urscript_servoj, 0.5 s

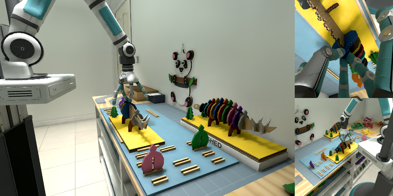R joints -24 19 127 1 33 -85, 441 170 174, 1 2 -100, -30 95 1, 2, tips 0 -9 146, 89 -29 145, 6 8 147, -5 7 147, -89 -29 145. Torso joints 750. Base. Camera 435 -670 371, 12 97 -22, 99 -13 -1
servoj([-0.4108, 0.3292, 2.2152, 0.0192, 0.5761, -1.4850])
rq_move(252)
set_thumb([0.000, -0.009, 0.146])
set_index([0.089, -0.029, 0.145])
set_middle([0.006, 0.008, 0.147])
set_ring([-0.005, 0.007, 0.147])
set_little([-0.089, -0.029, 0.145])
set_torso([0.750])
set_base([0.000, 0.000, 0.0000])

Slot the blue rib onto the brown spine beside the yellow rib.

servoj([-0.4113, 0.3406, 2.2167, 0.0193, 0.5633, -1.4845])
rq_move(247)
set_thumb([0.000, -0.011, 0.146])
set_middle([0.006, 0.009, 0.147])
set_ring([-0.006, 0.008, 0.146])
